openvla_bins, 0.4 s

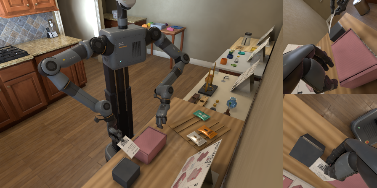R -114 269 1049, 74 62 -27, -30 65 70, 0, tips 17 38 123, 24 53 124, 6 51 125, -13 41 61. L 133 197 1183, 16 90 40, 46 -43 78, 32, tips 17 -22 123, 26 -71 125, 6 -71 124, -13 -40 66. Base. Camera 971, -2 -84 -54

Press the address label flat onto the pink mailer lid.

179 102 170 133 125 135 0 128 128 128 128 128 128 128 128 128 128 128 128 128 128 128 128 128 128 85 128 128 128 128 128 128 128 128 128 128 128 128 128 128 128
